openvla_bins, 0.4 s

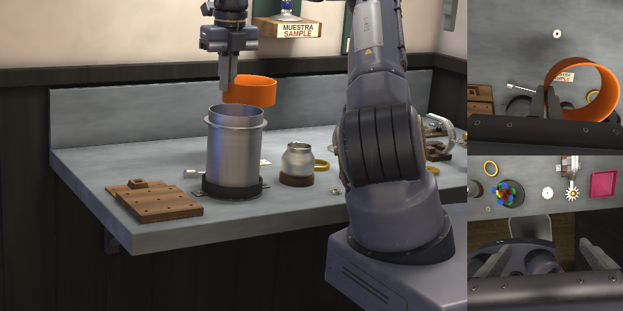R 455 -249 1476, -5 95 29, 88 -9 46, 110. L -14 -144 1590, -5 95 30, 89 -10 45, 4. Base. Camera 499, 6 -95 -29

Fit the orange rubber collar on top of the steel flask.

128 128 128 128 128 128 255 120 116 52 128 128 128 0 128 128 128
